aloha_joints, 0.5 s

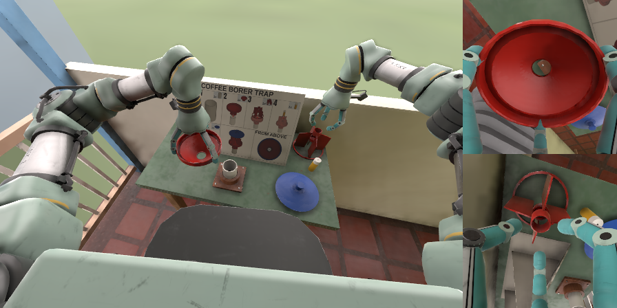R joints 95 36 -100 61 -115 104 14, 623 -323 963, 0 0 -100, -92 39 0, 51, tips 0 -34 147, 29 17 146, -29 16 146. L joints 82 34 -72 114 -138 135 20, 431 141 996, -5 1 -100, 98 -17 -5, 142, tips 0 80 146, 67 -38 147, -70 -40 146. Torso joints 370. Base. Camera 102 6 1397, 60 5 -79, 8 -100 0
[1.439, 0.594, -1.254, 1.998, -2.406, 2.355, 0.350, 1.00, 0.000, 0.080, 0.146, 0.067, -0.038, 0.147, -0.070, -0.040, 0.146, 1.665, 0.629, -1.752, 1.057, -2.011, 1.809, 0.251, 0.36, 0.000, -0.034, 0.147, 0.029, 0.017, 0.146, -0.029, 0.016, 0.146, 0.370, 0.000, 0.000, 0.000]

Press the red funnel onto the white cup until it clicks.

[1.418, 0.341, -1.312, 1.887, -2.439, 2.293, 0.523, 0.90, -0.003, 0.042, 0.151, 0.039, -0.022, 0.151, -0.025, -0.003, 0.149, 1.666, 0.630, -1.752, 1.060, -2.011, 1.809, 0.252, 0.36, 0.000, -0.034, 0.146, 0.029, 0.017, 0.146, -0.029, 0.017, 0.146, 0.370, 0.000, 0.000, 0.000]
